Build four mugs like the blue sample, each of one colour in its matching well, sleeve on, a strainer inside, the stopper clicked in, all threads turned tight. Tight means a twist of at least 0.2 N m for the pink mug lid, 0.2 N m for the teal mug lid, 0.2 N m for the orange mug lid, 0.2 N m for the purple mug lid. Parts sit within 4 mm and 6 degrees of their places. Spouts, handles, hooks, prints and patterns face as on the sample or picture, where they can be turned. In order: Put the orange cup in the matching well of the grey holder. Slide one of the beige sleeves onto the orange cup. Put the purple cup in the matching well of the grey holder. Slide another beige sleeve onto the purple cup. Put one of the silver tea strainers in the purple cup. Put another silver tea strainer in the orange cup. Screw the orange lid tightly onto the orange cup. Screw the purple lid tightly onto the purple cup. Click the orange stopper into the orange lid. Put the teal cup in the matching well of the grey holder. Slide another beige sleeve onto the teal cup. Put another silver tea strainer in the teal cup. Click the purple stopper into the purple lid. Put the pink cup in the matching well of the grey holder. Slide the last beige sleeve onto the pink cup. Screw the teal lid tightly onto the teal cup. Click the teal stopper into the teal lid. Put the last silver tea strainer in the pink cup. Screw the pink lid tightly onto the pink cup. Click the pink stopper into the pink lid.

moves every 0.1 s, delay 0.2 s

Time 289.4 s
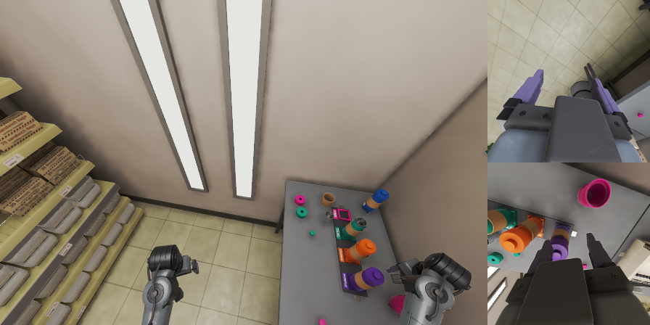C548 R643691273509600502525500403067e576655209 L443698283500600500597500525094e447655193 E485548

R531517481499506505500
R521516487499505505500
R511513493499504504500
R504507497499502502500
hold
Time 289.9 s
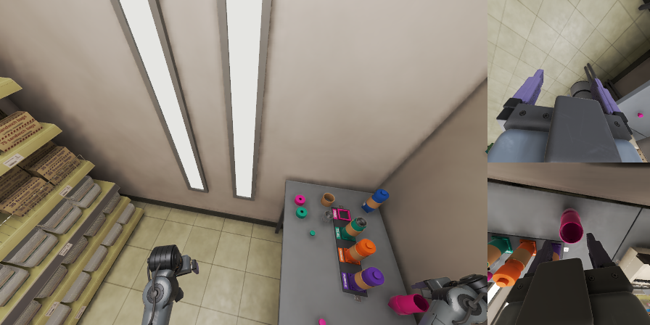C548 R661699262502600501512500401067e582654218 L444698283500600500597500525094e447655193 E485548

hold
hold
R500506500
R500513499
R499521499
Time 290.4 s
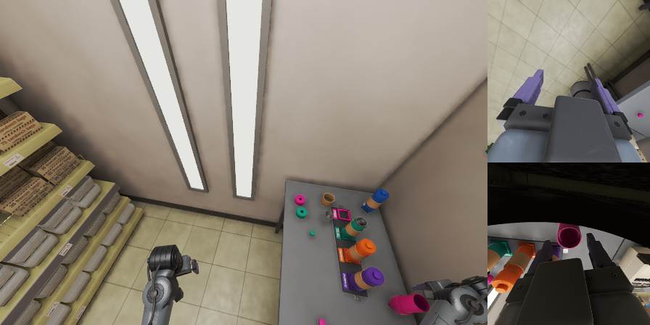C548 R662701261500600500511500401067e583654219 L443698283500600500597500525094e447655193 E485548

R499525500
R500522501
R500514500
R500506500
R500502500
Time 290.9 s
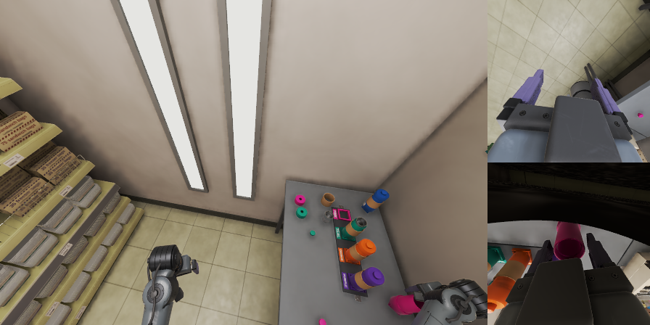C548 R662712261500600500511500401067e582654220 L443698283500600500597500525094e447655193 E485548

hold
R500500500500500500482
hold
hold
hold
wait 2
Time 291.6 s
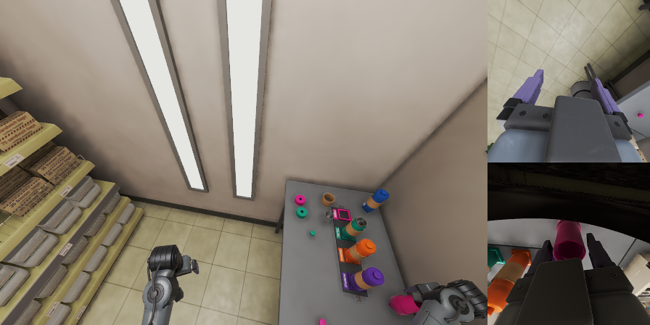C548 R662714261500600500511500401067e582654221 L443698283500600500597500525094e447655193 E485548

hold
hold
R498492501500502499496
R493484501500504497500
R481479502500506494500
R467477503501509493500
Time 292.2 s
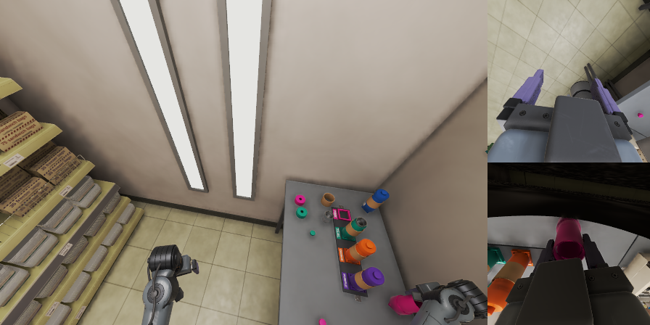C548 R661712261501600500509500400053e581654220 L443698283500600500597500525094e447655193 E485548

R456479500501510496500
R451482496500510498500
R449486493500511499500
R447491492500511501500
R447496494500510501500
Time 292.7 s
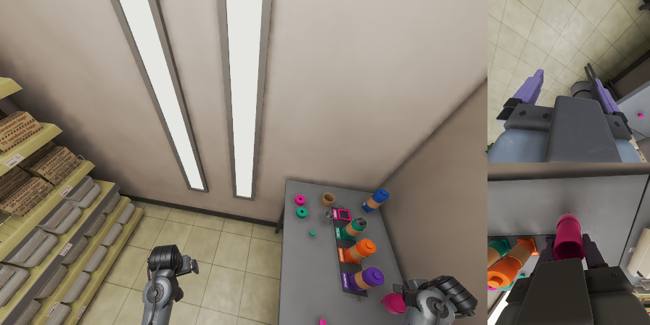C548 R643701262510599499493500400053e572654202 L443698283500600500597500525094e447655193 E485548

R447500499500510500500
R447502507500511500500e511490473
R450502516500511501500e521493487
R456502528500510501500e528500507
R464503538500510502500e525507525
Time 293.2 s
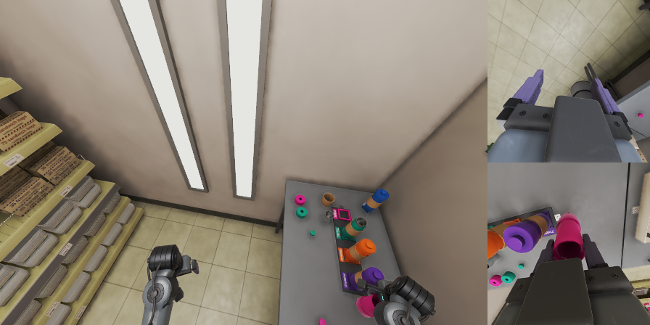C548 R613699260510599497473500404053e571649181 L443698283500600500597500525094e447655193 E485548

R473504543501510504500
R480505543503510505500
R487508532503508505500
R493509518502505504500
R498506508502502503500
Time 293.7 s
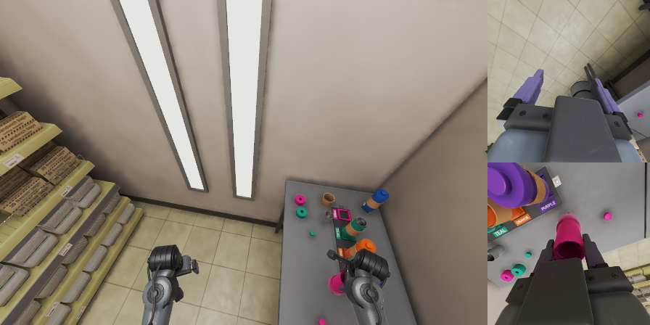C548 R595701280504600498455500411053e579652194 L443698283500600500597500525094e447655193 E485548

hold
R500500500500500500500
hold
hold
hold
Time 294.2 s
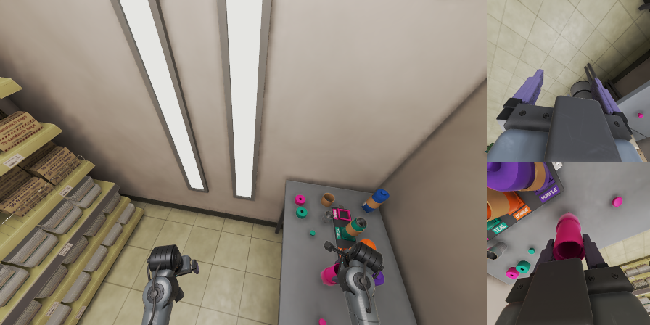C548 R593703285499600500451500413053e574654199 L443698283500600500597500525094e447655193 E485548

B498498507
B494494519
B490489533
B486485545
B484481555
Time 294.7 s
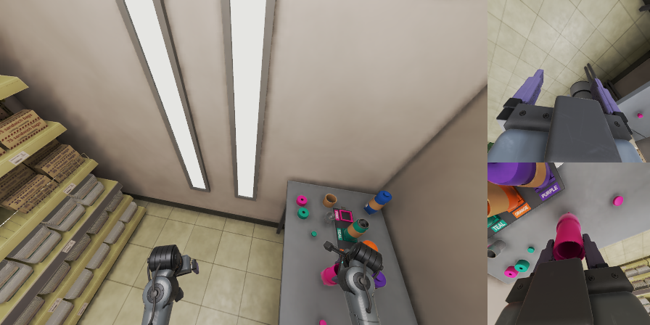C548 R592703285499600500451500413053e574654199 L443698282500600500597500526094e448655192 E485548

B482478563
B480475570
B479474573
B480474574
B480476572
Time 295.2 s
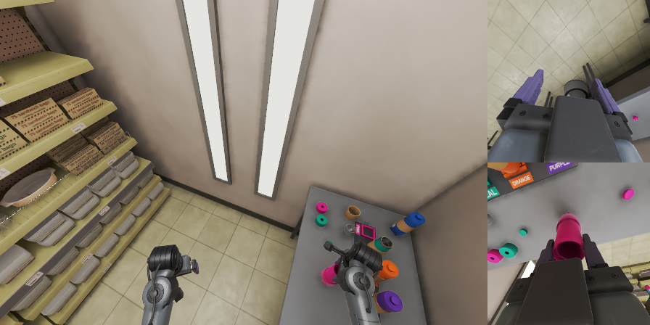C548 R591705288500600500452500412053e574655202 L442699284500600500596500527094e447656194 E485548

B481477567
B483479559
B486483550
B489487540
B492491527
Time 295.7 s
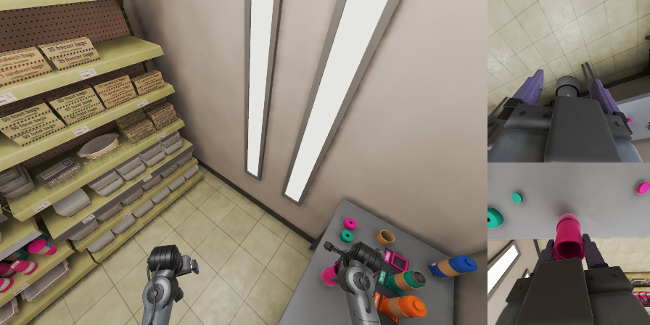C549 R590704286500600500451499413053e571654201 L440698283500600500597500526094e445655194 E485548

B496495514
hold
hold
hold
hold
